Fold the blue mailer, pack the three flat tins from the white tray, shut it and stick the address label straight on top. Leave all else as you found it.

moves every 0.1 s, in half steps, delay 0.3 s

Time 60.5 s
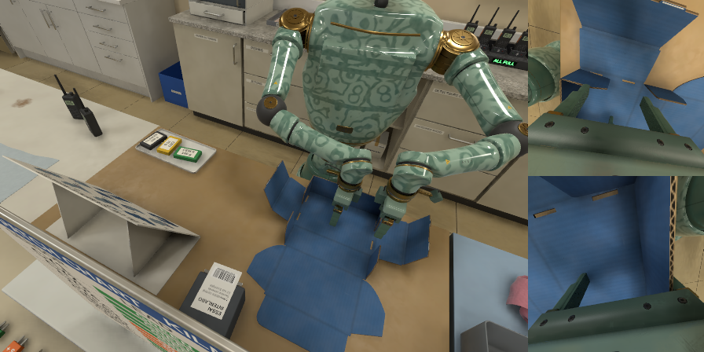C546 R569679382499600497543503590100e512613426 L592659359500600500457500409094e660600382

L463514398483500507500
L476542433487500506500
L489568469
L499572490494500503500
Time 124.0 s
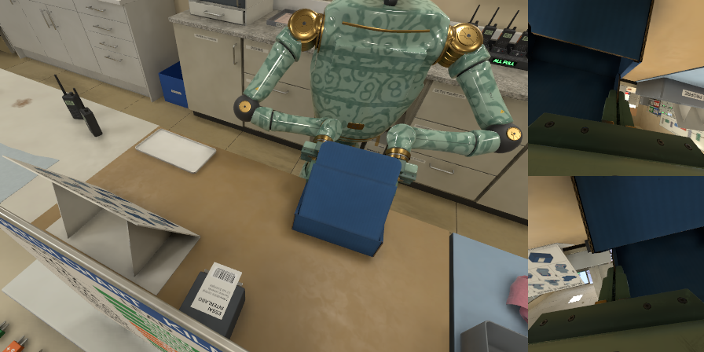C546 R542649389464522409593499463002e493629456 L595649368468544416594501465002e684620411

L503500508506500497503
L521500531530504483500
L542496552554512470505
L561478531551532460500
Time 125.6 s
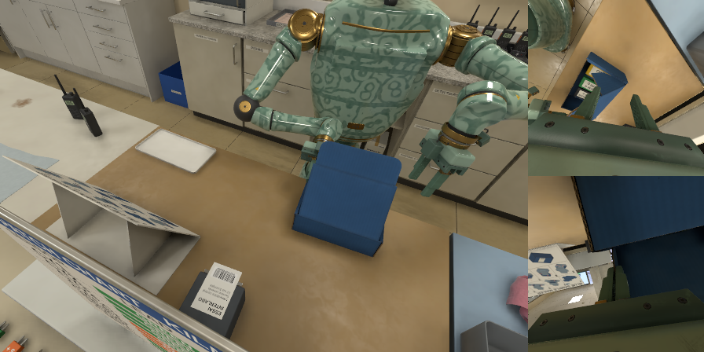C546 R542649389464523410593499462002e493629456 L599620362487599492490491401059e668575393

L405498540504520489500
L439498527501512494500
L479500511500504498500
hold
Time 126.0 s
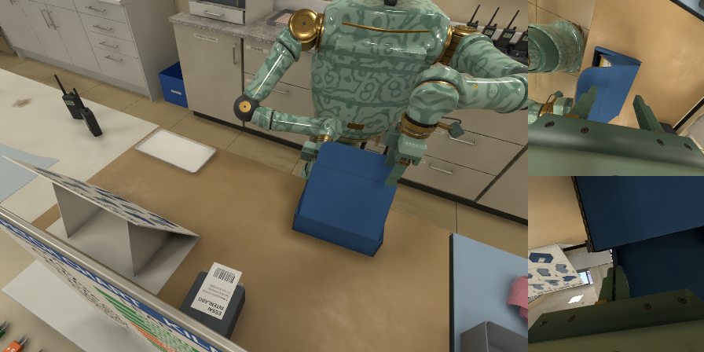C546 R542649389464523410593499463002e493629456 L578618369499600499467499406064e644571394

hold
hold
hold
L505516509500500502510
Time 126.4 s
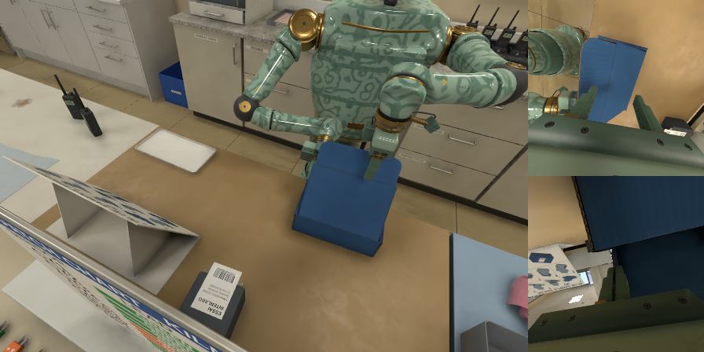C546 R542649389464523410593499462002e493629456 L573618371501600500464500407064e641571394

L511534521502500502523
L511544523506500499500
L509546519510500497509
R500498500500502500500 L506552511511502494500
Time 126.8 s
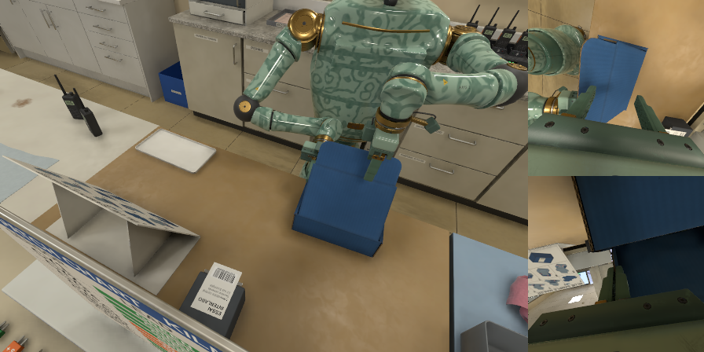C546 R542649389464523410593499463002e493629456 L574620372500600500464500407086e643573394

L503554506513502494506
R498498500 L500554498515500494500
L499552494515500494500
L496548488513500494500
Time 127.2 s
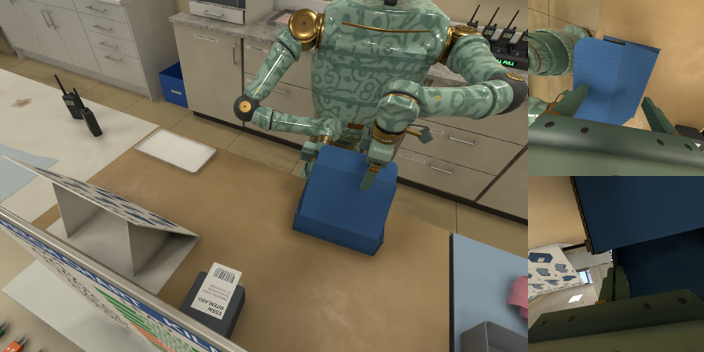C546 R543649389464522409593498463002e493629456 L575629375503600508463508407102e642579394

L496544486511500494500
L496540486509500495500
R500498500500502502510 L496536486508500497500
R498498500500502502507 L497524490
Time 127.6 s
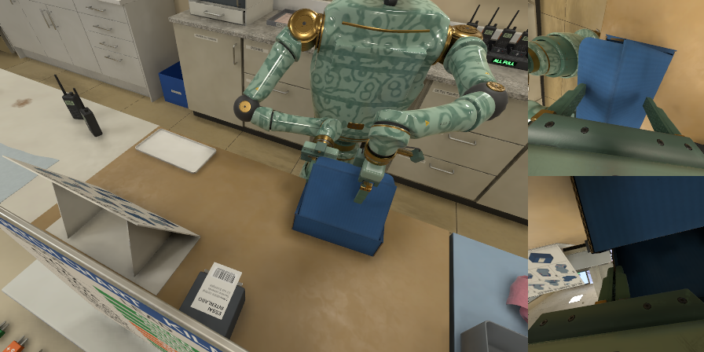C546 R542649389464522410593499462002e493629456 L575639374507598520464522409102e634584396

R498500502500500500505
R498498502
R499500508 L500500498498500500497
R506510540502500500500 L500502498
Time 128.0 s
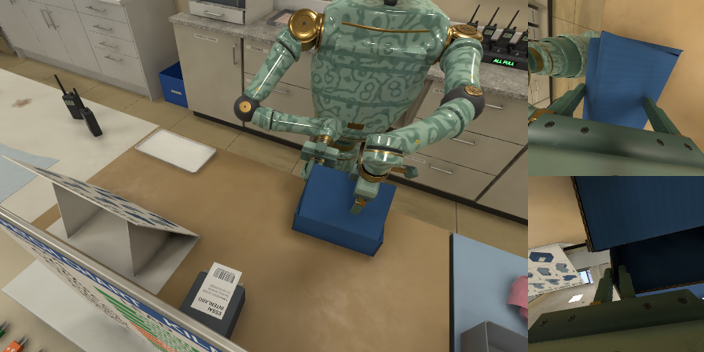C546 R542649389463522410592499462013e492629456 L574645372510596526465528411102e628587399

R504518570506500499500
R465512566512500496500e462494546 L500502500
R423502538518500497506e424446536 L500504500496500503488
R408494506519490517500 L500508498490500503500
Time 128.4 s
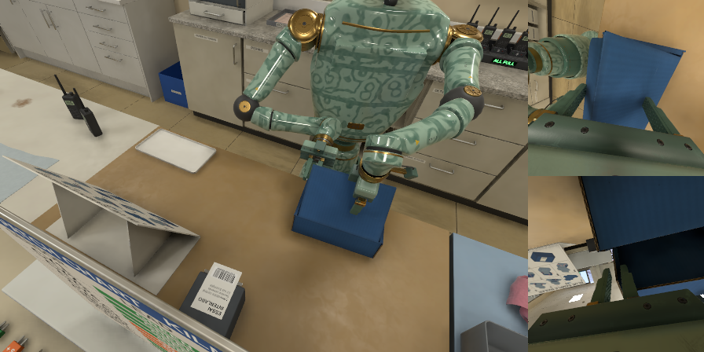C546 R543650395464523410593499462018e492632461 L574645372510596526465528411100e628587399

R417488484514480542505 L500510500487500506489
R423488475514474556500 L500512500483500507500
R430488476514476555500 L502512500485500506500
R454492487509486533500e471446506 L502510500490500503500
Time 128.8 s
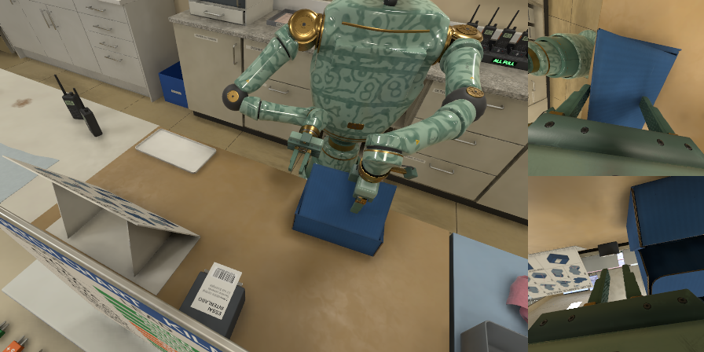C546 R528651401466531411594511468029e476618466 L574646372508597522464523410078e632588397

R483498496504494512500
hold
hold
hold
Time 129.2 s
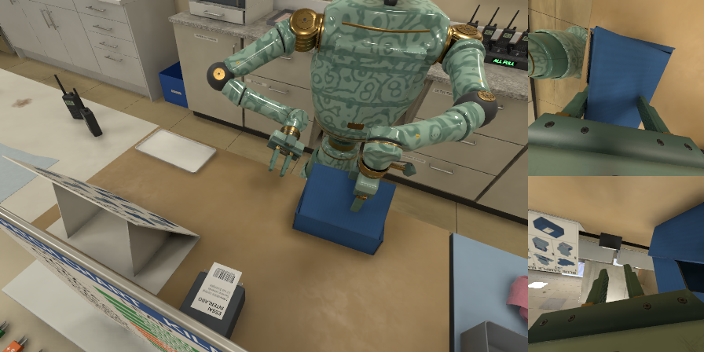C546 R517649397470527409589541483029e470606468 L574647372505599513464514408078e637589396

hold
hold
R502498500
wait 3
R478502461505492519500 L503508504496500501500
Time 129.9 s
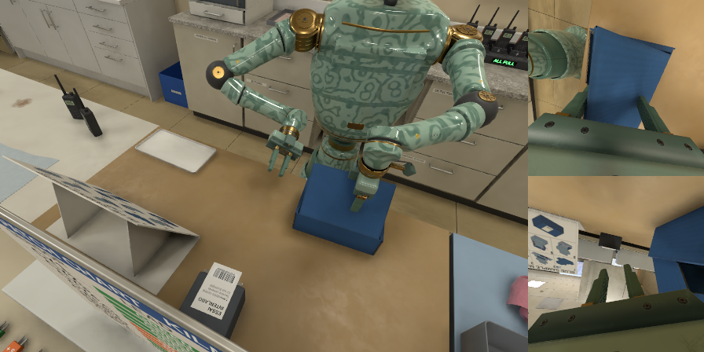C546 R517649397470527409589541483029e470606468 L574647372505599513464514408077e637589396

R454504424510482537500 L505514509492498503500
R442504408511478545500e490446475 L506518511490498503500
R444504409511478547500e496450470 L506520513490498503500
R444504409513478547500e502456469 L508522515492500503500
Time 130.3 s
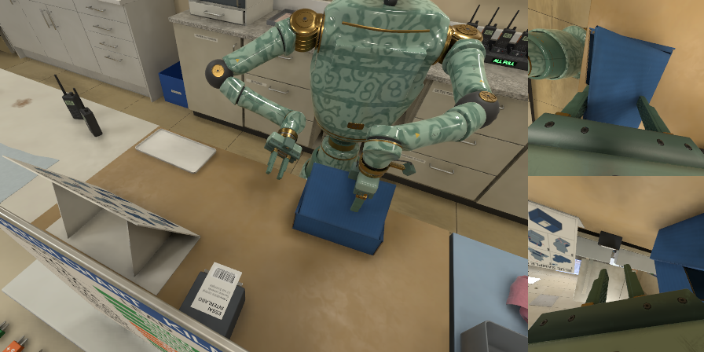C546 R513649389472526408584553490029e469602466 L574648373503599509464510407078e639589395

R444504409513476547500e505462469 L508522515492500503500
R444504409513476547500 L508522515492500503500
R444504409513478547500e511480468 L508522515492500503500
R444504409513478547500e515488467 L508522515492500503500
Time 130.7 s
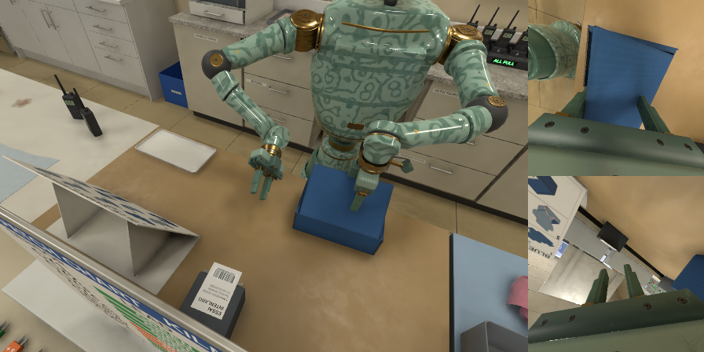C546 R501650370478525406561579507029e469593459 L575651375500600500464500407078e645591395

R449504417512478543500e517496467 L509522517494500501519
R468502448508486527500e511500482 L509520523508500497500
L510518525519500493510
L507518521521500491500
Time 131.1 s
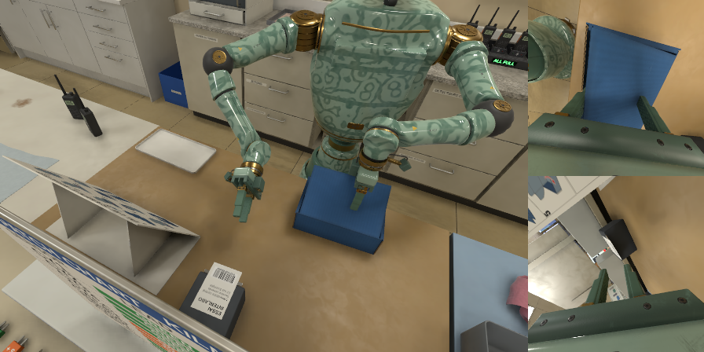C546 R489652351485527405530593521029e472590452 L576654377496600491464491407091e649594395

L506522515517500491500
R500498500 L503522510515500494500
L503520506512500496500
L503518504510500497500
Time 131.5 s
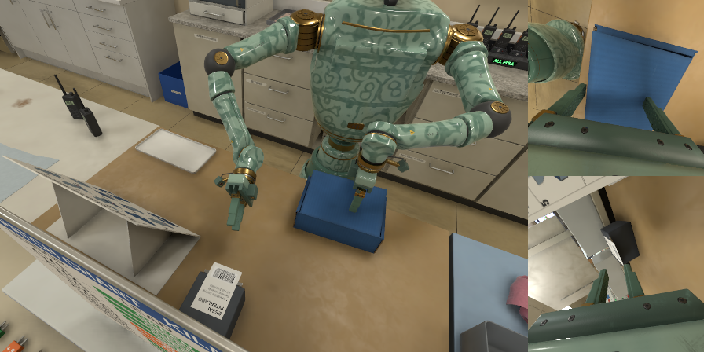C546 R488652349486528405525594523029e473590452 L577658381501600502464502407101e647595395

L503518504510500497500
hold
hold
hold
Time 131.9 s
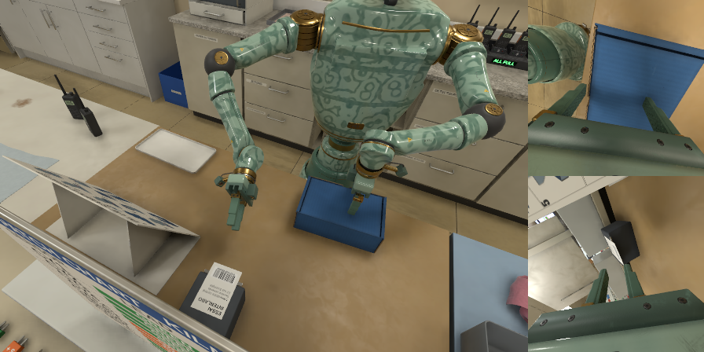C546 R488651349486527405525594523029e473590452 L577660381502600507464507407100e645596396

hold
hold
hold
R498502498
hold
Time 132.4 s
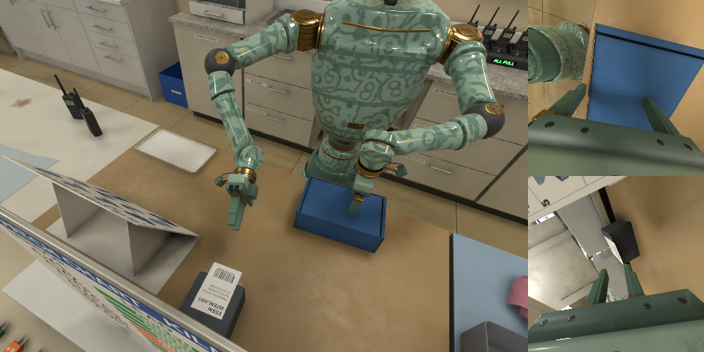C546 R488652349486528405525594523029e473590451 L577660381502600506464506407100e646596396

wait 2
R498508484501498504500 L503498504
R496514470501496508500 L504478501508500497478
R497516466501496510500 L513454478504498499500
R498514470501496510500 L523438452496498501460
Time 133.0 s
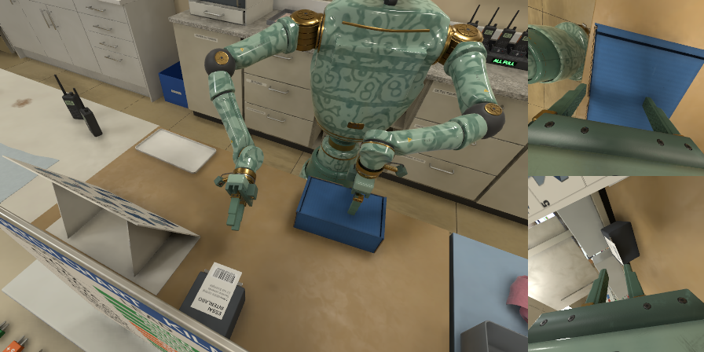C546 R488652349486527405525594523029e473591451 L577660381502600506464506407101e646596396

R498516470503494510500 L534450428492500503466
R495516468503496510500 L540470413488500504461
R497516468501496510500 L542482405488498504500
R498514470501496510500 L539482411488498504500
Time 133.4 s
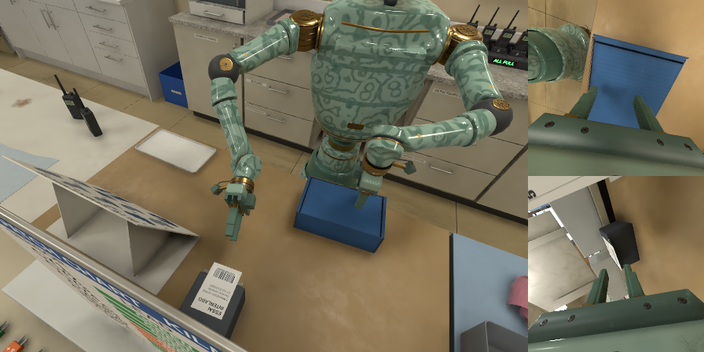C546 R487656341487528405517595525029e478594445 L581650374502600506465506407044e649590394

R497510482 L526488444490500503500
hold
L500500500498500500500
hold
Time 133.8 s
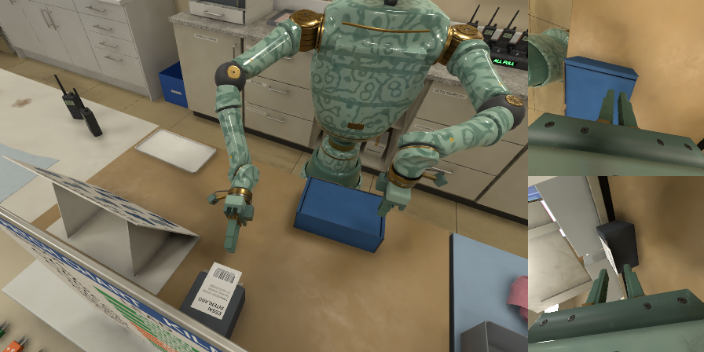C546 R486659335488528405510596527029e483597441 L589646356499600498466498406009e652589393

hold
hold
R500498502e501492496
hold
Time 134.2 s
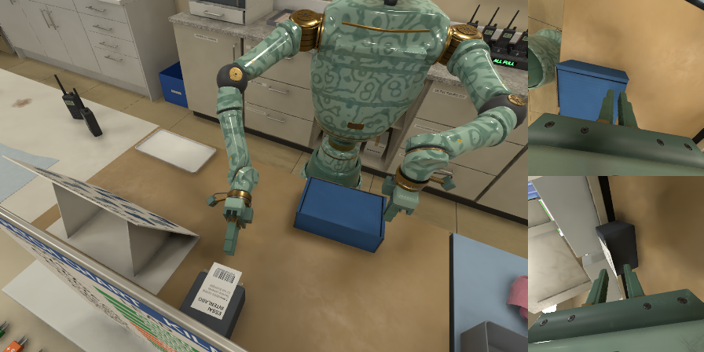C546 R486660335488529405510596527029e483597441 L590646355499600497465497406009e652589393

R502498502
hold
hold
hold
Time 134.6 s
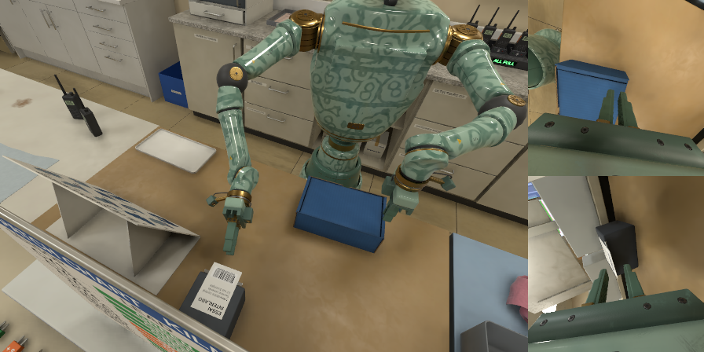C546 R486659335488529405510596527029e483596440 L590646355499600497465497406009e652589393

R499500480500500500497
R498500460
R499500454500500500497
R500498458500500500489
R499494466
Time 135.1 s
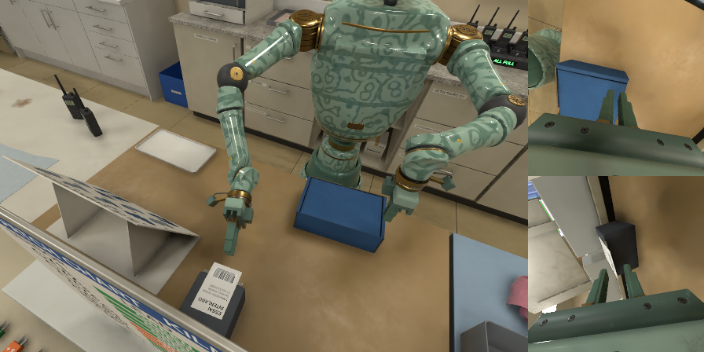C546 R486659332488528405510596527026e486597438 L590646355499600497465497406009e652589393

R498494476
R499496490
R500498498
hold
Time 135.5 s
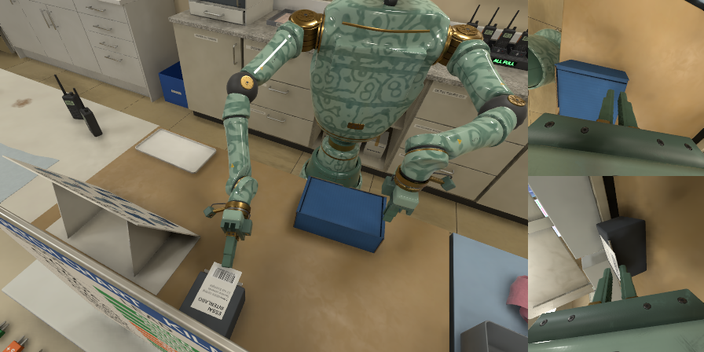C546 R485659323488529405510596527015e492600433 L590646355499600497465497406009e652589393

R500498500500500502494
hold
hold
R500500502
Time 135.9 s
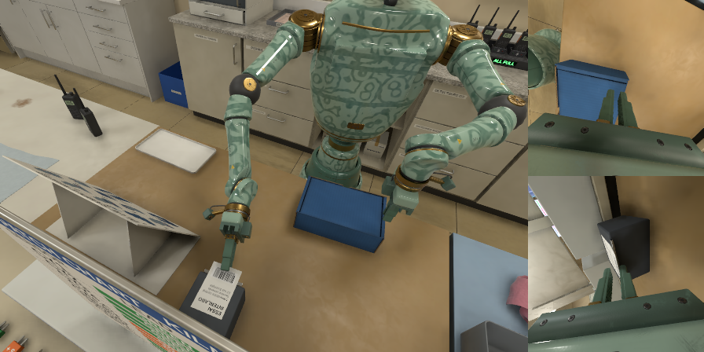C546 R485659323488529405510596528015e492600433 L590646355499600497465497406009e652589393

R500500502500500500493
hold
hold
hold
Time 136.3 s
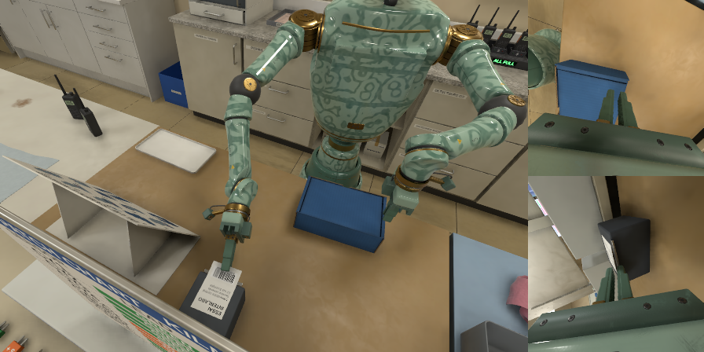C546 R485659322487529405510596528000e492600433 L590646355499600497465497406009e652589393

R503488510500500500500
R505476519
R509462533
R516446540
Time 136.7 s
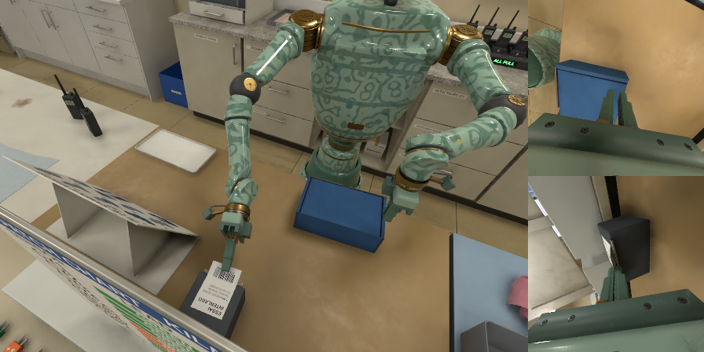C546 R485659322487529405510596528000e492599433 L590646355499600497465497406009e652589393

R536442551
R556448562
R575462568500500500500
R587478568
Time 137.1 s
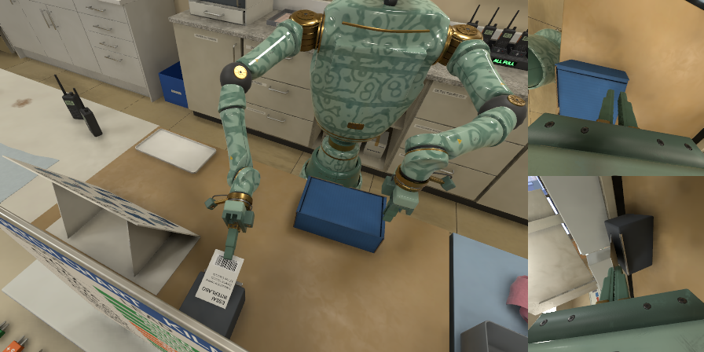C546 R488650330487529405510596527000e482589439 L590646355499600497465497406009e652589393

R595488567
R597490564500500500500e500504500 L502498500
R595490565e505504493
R597488566
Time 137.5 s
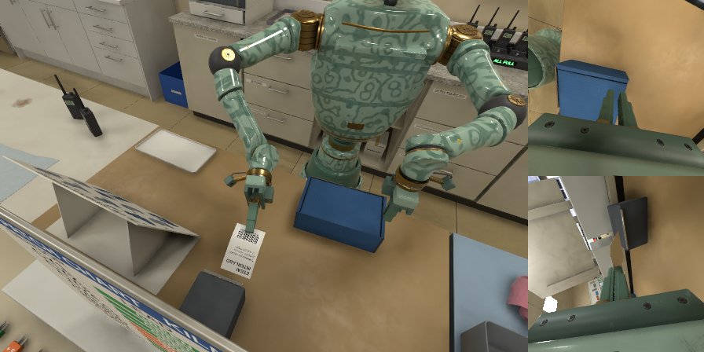C546 R504643344487529405510596527000e477586444 L590646355499600497465497406009e652589393

R597492566
R597496566
R597498566e533540475
R599500566500498500500
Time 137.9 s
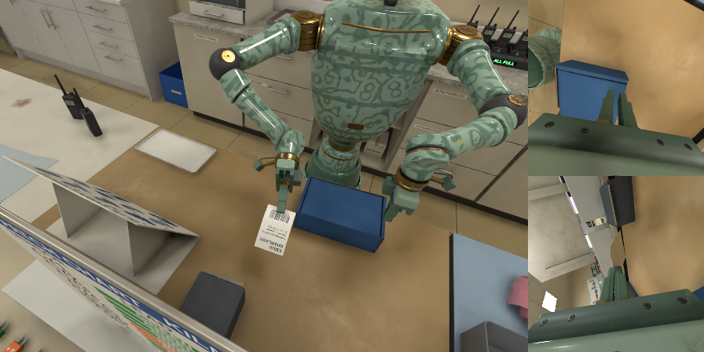C546 R524641358487529405510596528000e479589442 L590646355499600497465497406009e653589393

R599500566
R597500566
R597502566498500500500e566580482
R592508563496500501500e571582489
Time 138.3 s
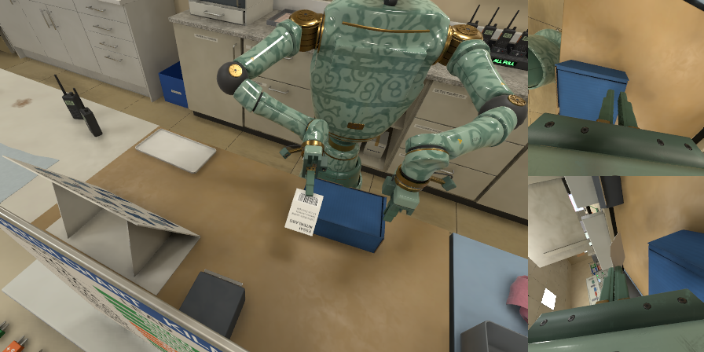C546 R544641372488529405510595528000e487599438 L590646355499600497465497406009e653589393

R568524547492500503500e561570499
R539542529490500503500e543552506
R516554514488500504500e527534506
R505552505488498504500
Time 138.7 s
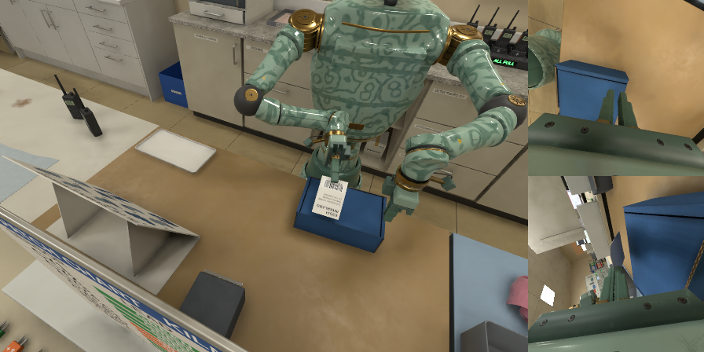C546 R563643385488528405510596527000e500616436 L590646355499600497465497406009e653589393

R502532502
hold
hold
hold
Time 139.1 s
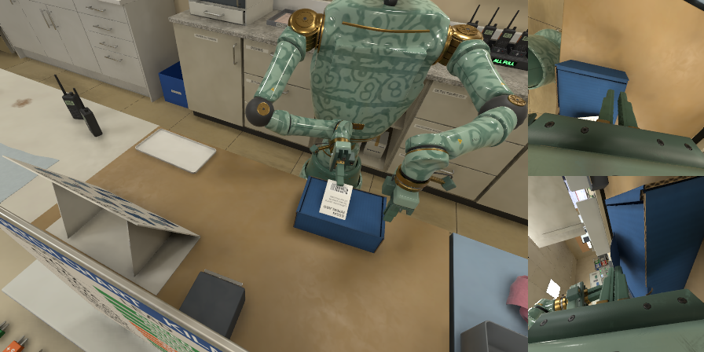C546 R566654387487520403507598520000e504621437 L590646355499600497465497406009e653589393

L463510522
L425520541
R498500500 L404526551
L406524548
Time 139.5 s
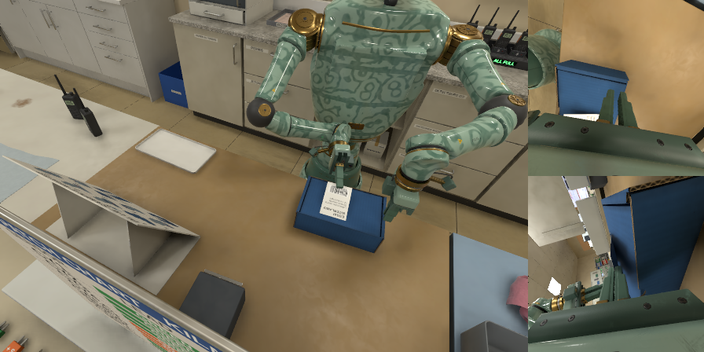C546 R566654387487520403507598520000e504621437 L589646355499600497466497406009e651589394

L408526546500500500500
L415526539
L445532524
L479536509
